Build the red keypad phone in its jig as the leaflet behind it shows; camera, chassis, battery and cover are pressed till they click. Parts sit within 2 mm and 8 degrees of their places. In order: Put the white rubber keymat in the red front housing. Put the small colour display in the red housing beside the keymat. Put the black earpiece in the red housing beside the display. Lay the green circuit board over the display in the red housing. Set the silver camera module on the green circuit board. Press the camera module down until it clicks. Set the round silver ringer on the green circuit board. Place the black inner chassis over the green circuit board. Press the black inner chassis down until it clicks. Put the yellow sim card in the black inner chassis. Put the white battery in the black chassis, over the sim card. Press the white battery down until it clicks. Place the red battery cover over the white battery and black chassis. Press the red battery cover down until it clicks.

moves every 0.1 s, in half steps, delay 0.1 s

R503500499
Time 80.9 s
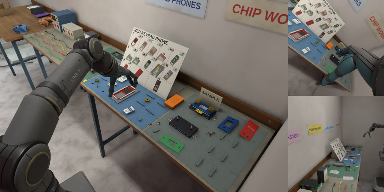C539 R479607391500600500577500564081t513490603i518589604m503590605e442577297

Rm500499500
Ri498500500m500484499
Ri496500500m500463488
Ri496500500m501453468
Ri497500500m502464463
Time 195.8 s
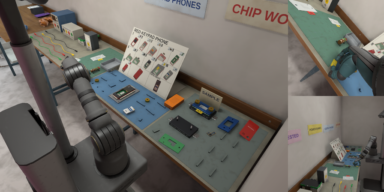C539 R408676503491599505550500586011t514522590i514555592m505537559e434606409

R530442484500506500500
R553450471500510500500
R581466455500512500500
R599482446500514500500
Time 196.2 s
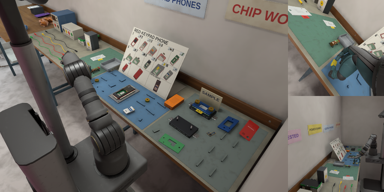C539 R413667500491599506553500585011t514522590i514555592m505537558e436600405

R610494441498514499500
R612498441498516499500
R611498440498514499500
R611498440500514500500
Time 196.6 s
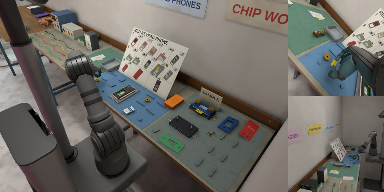C539 R430666490492599507560500580011t514522590i514555592m505537558e443590397

R612500438500514500500
R611500440500516500500
R608500440498514499500
R604500442498514499500
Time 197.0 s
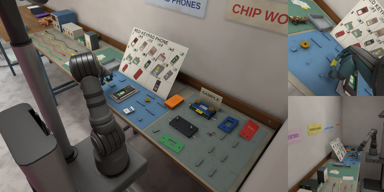C539 R448666480492599508566499575011t514522590i514555592m505537558e451583388

R596500447498512499500
R585502453500512500500
R569508462
R553518471
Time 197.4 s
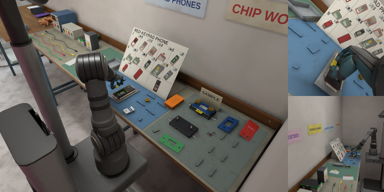C539 R463666471493599508571500570011t514522590i514555592m505537558e458579381

R538524480
R522522488
R512514493498500499500
hold
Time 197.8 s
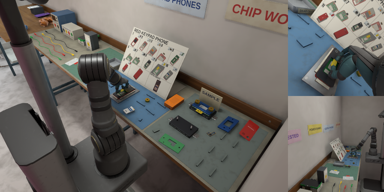C539 R469669468493599508572500569011t514522590i514555592m505537558e460579379

R504502498
R503500499
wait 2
R502504501
R500508500497500501500
R500510500
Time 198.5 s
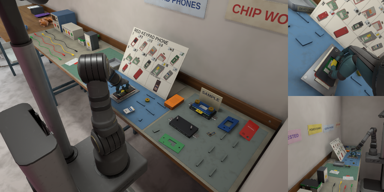C539 R469670468493599508572500569011t514522590i514555592m505537558e460579380

hold
R503504499
hold
hold
